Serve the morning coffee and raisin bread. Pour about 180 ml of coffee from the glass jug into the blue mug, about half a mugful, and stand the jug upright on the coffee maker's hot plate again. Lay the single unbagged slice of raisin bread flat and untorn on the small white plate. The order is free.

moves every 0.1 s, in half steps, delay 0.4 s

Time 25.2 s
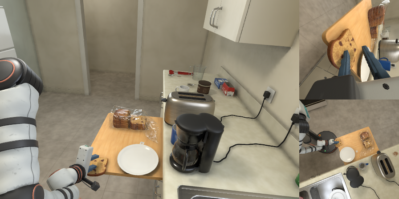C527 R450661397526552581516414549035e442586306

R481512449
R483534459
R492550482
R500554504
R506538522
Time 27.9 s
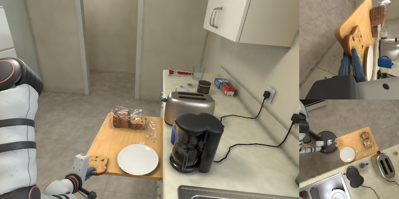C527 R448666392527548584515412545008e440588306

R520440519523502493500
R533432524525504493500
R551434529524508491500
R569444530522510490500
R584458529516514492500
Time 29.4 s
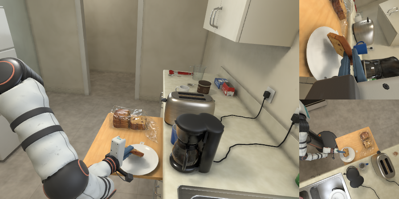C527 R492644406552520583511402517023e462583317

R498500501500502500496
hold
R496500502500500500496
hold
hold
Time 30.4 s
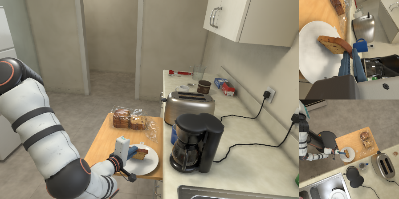C527 R495644406555521581512402517010e462583318

R487514467486502509500
R486520469486504509500
R486528475486504509500
R490534483485504509500
R497534495486504509500
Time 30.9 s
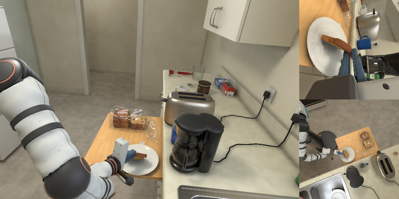C527 R493646400554531578518405525010e464579315

R503534505489504510500
R509530514490504507500
R511524519492504506500
R512516521494504505500
R510510522495502503500
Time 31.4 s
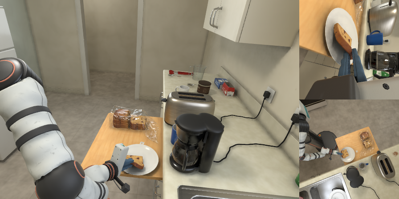C527 R491654395554545572527411536010e461579313

R508508518496502502500
R506506513496502502500
R502502508
hold
hold
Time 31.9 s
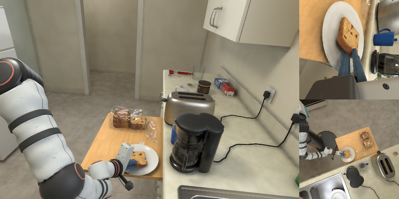C527 R495660400553552567533415541010e459585317

hold
R498500501500500500520
hold
hold
hold
hold
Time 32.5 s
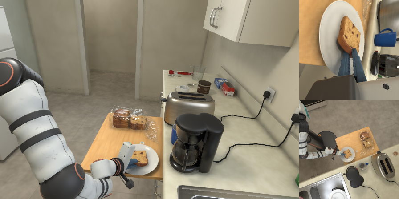C527 R495660401553553566533415541009e459586317

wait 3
R495498498
R489496490
R483490482
R477476475
R487460486507508506540
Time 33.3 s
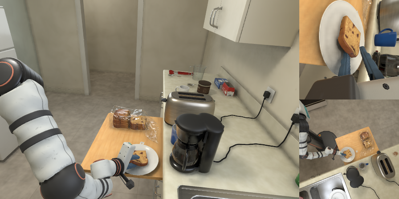C527 R495660401553553566533415541030e459586317

R506450513517522512540
R528450542527536520540
R547454567538548529540
R555458580545556534526
R555458585546558536500
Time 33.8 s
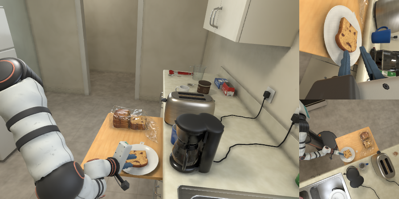C527 R492654397555552566538415536034e461580313

R550458585544558537500
R549458585543558540500
R551460582544558541500
R552462579541556545500
R555462571539556546500
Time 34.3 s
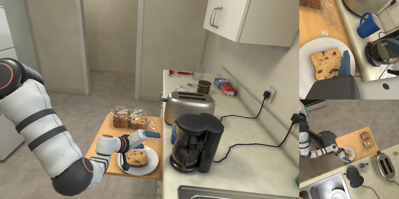C527 R507641418569549553569432474096e462590327

R560460562537556547500
R553462548532548540500
R539470531522534529500
R520480515514520516500
R507488506505508506500
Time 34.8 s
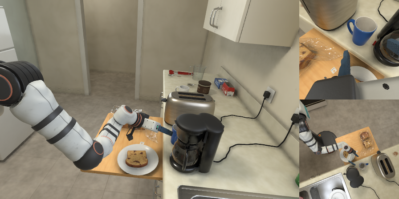C527 R521632436570561538562477425096e462596348

R500494500
hold
hold
hold
hold
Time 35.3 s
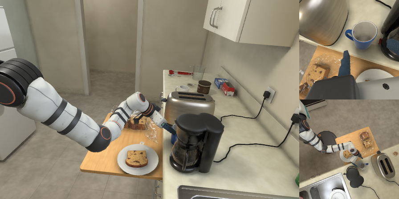C527 R528627442565569533546500411096e465593362

R499498498
R498498496
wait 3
R508504503
R519512509
R533520513
R543526515
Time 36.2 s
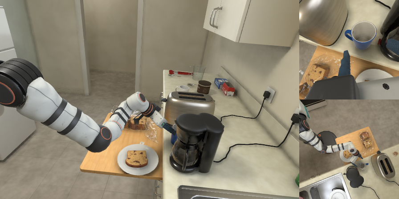C527 R529627442565569533546500411096e465592362

R543524515
R539518513
R530512508
R521506501501502497493
R514500496
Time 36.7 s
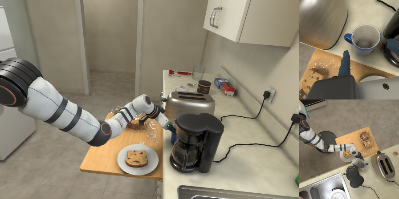C527 R537632445564569533546500411096e463591373

R506496493
R501496493
hold
hold
R497498499500500500476
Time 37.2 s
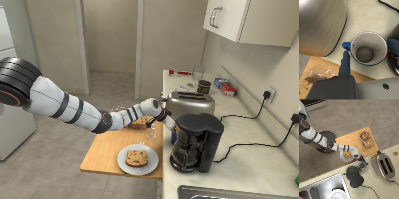C527 R544635447565568533546500411095e463588379

hold
hold
hold
hold
hold
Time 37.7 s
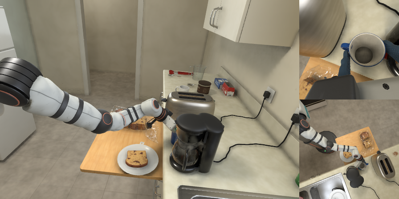C527 R545635446565568533545500411079e463588379

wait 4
R495496498
R492494502
R486490507
R478488510
R472492515
R468496517
R472496515
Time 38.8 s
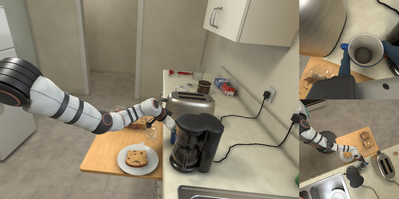C527 R543635447565568533545500411079e463588379

R478500510
R487502506
R494500501
R496498497
hold
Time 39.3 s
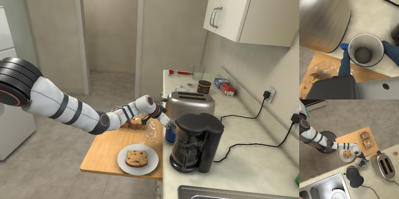C527 R537634451565568533545500411079e460590380

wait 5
R498498496500500500517
hold
hold
hold
hold
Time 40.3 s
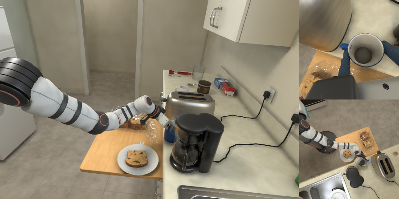C527 R536635452565568533545500411079e459590380

hold
R495498498
R490496498
R479490497
R464484493
R450478479499502498500
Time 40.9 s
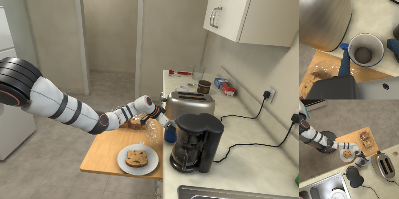C527 R536635452565568533545500411096e459590380

R444476464499504498500
R453480442497510495460
R472490420496520491460
R490500403496526486460
R503506393496530482467
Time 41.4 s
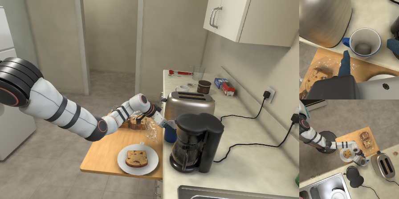C527 R528631449566568532544499410096e459595370

R512506388497530479500
R516506387496526478500
R516506389496524478500
R516506389496524478500
R514506392497522479500
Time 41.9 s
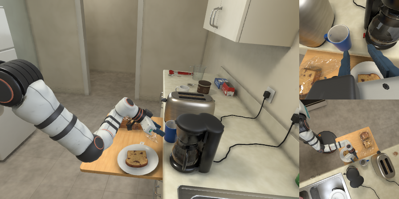C527 R523630424579559514523492403040e461597350

R513504399498520481500
R510502418497516484500
R505502445497512488500
R501500469498508492500
hold
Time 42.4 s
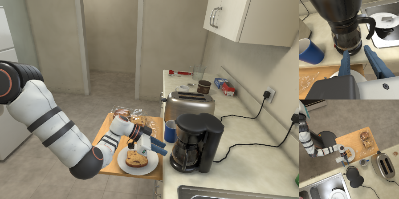C527 R527632395590543495500488401040e466589333

hold
hold
hold
hold
R499500503
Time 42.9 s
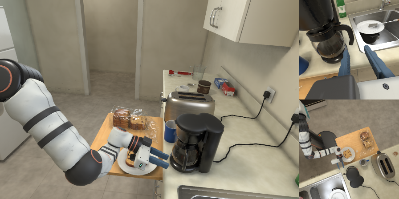C527 R529632384593536487491487401040e466588330

hold
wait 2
R513498500501500497500
R530498499501498493500
R547500498500496487500
R560502496501496484500
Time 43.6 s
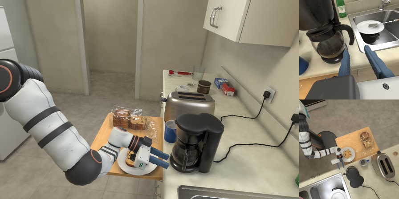C527 R529633384593535487491487401040e466588330

R565500496501496484500
R560500496501496484500
R548498495501496488500
R533498491501498493500
R518498492
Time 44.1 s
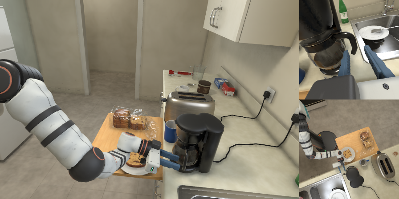C527 R541633383596526490492489401040e467588333

R506498495
hold
R497498499
R497498499500500500460
R498498501
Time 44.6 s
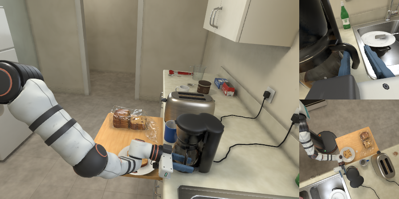C527 R552633381598519492493490401040e467589337

hold
hold
hold
hold
hold
hold
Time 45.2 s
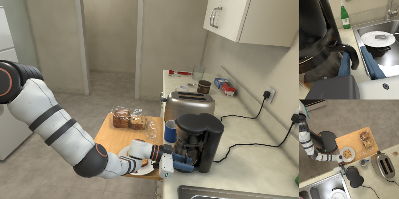C527 R552633381598519492493490401014e468589337

hold
R494498501502500499500
R485498500
R471496498504500498500
R456496496
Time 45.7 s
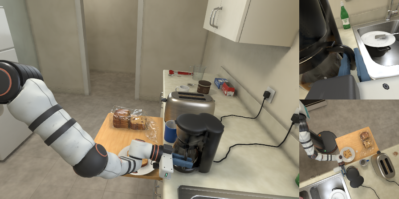C527 R552633381598519492493491401014e468589337

R445496495504500498500
R436494495
R431494495
R429492495
R428490496
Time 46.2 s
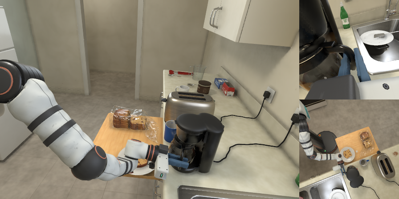C527 R546633380598519492493492401014e467588333

R432486505504502498500
R437480516499506498500
R451474532496510500500
R466470545492512502500
R489466552486512502500
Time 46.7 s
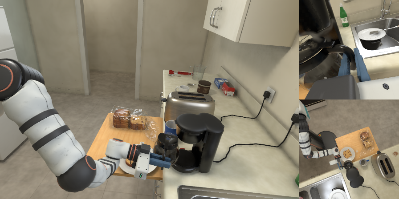C527 R526632379598519492493492401014e460591326

R507462554480512505500
R521462550475510507500
R526462545473508508500
R526460541473506508500
R521460536473504508500
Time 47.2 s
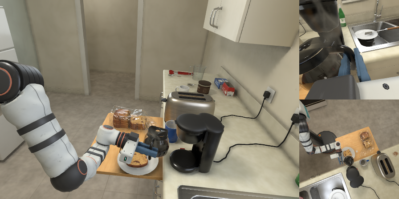C527 R518625389595521479483479404014e455600339

R515460533471502509500
R511460533471498509500
R510464531474498510500
R508468527476500509500
R506472526476498509500
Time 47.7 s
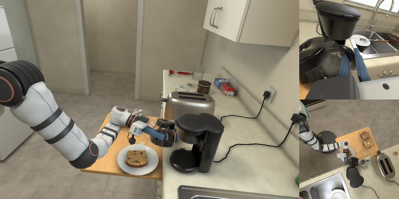C527 R526615400591523465480449416014e457600357

R505474524477498508500
R505476520481498507500
R504480518485498505500
R503486512488500503500
R501490506492500502500
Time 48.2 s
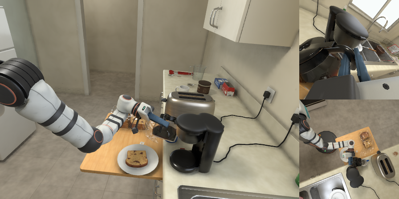C527 R529607408588523459488425434014e457597370

hold
hold
hold
hold
hold
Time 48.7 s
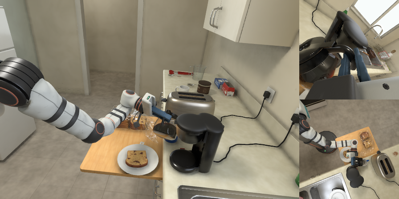C527 R531604412587521456492417445014e456595375

R496494495
hold
hold
hold
R495496498504500498500
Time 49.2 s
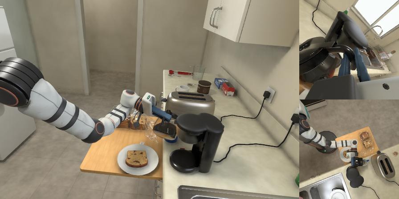C527 R531604412587521456492417445014e456595375

hold
hold
hold
hold
hold
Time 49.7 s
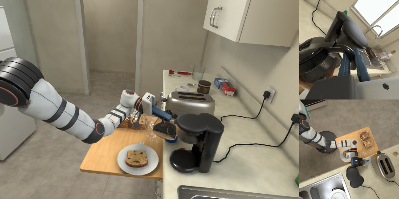C527 R530604412587521456492417444014e456595374

hold
hold
hold
hold
hold
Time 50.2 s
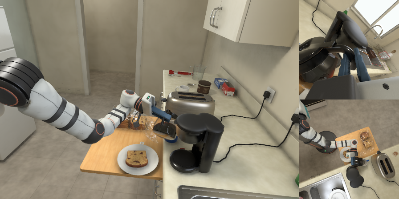C527 R530604412587521456492417444014e456595374

R498494501498500501500
R499492503495500503500
R501490506490500502500
R502488510486500504500
R503486512485498505500
